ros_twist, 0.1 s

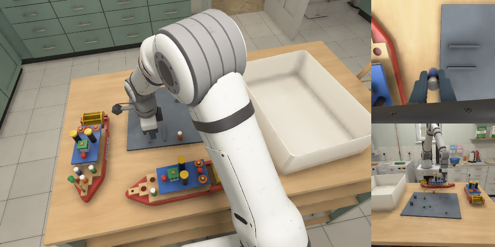R 540 213 131, 1 0 -100, 100 2 1, 16. Base. Camera 49 156 796, 60 -8 -79, -18 -98 -5

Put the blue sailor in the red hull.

twist: {linear: {x: -0.226, y: 0.052, z: 0.046}, angular: {x: 0.00, y: 0.00, z: 0.00}}
gripper: {position: 0.000}
cmd_vel: {linear: {x: 0.000, y: 0.000}, angular: {z: 0.00}}
